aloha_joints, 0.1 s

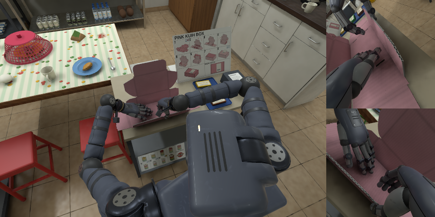R joints 89 31 -96 118 50 -76 81, 496 -35 835, 0 0 -100, 98 22 0, 37, tips 16 21 125, 21 74 125, 4 74 126, -12 75 122, -27 76 109. L joints 47 26 -36 81 78 -89 -58, 554 122 766, 1 -1 -100, 3 100 -1, 30, tips 56 -104 74, 26 -143 97, 3 -155 99, -18 -145 97, -40 -123 85. Torso joints 568. Base. Camera 2 169 1596, 56 -22 -80, -34 -94 3
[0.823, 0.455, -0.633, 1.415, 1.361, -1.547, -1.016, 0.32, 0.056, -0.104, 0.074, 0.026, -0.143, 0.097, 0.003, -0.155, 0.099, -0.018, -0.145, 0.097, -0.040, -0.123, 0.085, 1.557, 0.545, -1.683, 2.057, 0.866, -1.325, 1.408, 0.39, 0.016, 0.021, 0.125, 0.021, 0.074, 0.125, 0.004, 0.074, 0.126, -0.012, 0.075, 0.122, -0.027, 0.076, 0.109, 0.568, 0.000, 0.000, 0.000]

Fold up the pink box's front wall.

[0.831, 0.452, -0.657, 1.404, 1.338, -1.562, -1.016, 0.16, 0.056, -0.104, 0.074, 0.028, -0.143, 0.098, 0.008, -0.140, 0.115, -0.018, -0.144, 0.098, -0.040, -0.123, 0.085, 1.559, 0.511, -1.667, 1.967, 0.968, -1.352, 1.384, 0.23, 0.016, 0.028, 0.123, 0.021, 0.074, 0.125, 0.004, 0.073, 0.126, -0.012, 0.075, 0.122, -0.027, 0.077, 0.109, 0.567, 0.000, 0.000, 0.000]
